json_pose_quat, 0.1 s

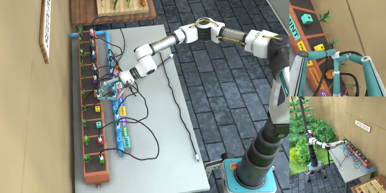R 879 -159 983, 86 31 -41, 50 -71 50, 12, tips 0 -12 198, -10 7 193, -14 3 198. Base. Camera 652 889 2294, -1 -62 -78, -100 1 0
{"arm": {"position": [0.879, -0.159, 0.983], "rotation": [0.064, 0.750, 0.378, 0.539], "gripper": 0.012, "thumb": [0.000, -0.012, 0.198], "index": [-0.010, 0.007, 0.193], "middle": [-0.014, 0.003, 0.198]}, "base": [0.000, 0.000, 0.000]}

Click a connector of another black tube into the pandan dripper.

{"arm": {"position": [0.882, -0.138, 0.985], "gripper": 0.047, "thumb": [0.000, 0.023, 0.182], "index": [-0.029, -0.017, 0.176], "middle": [0.029, -0.017, 0.175]}}
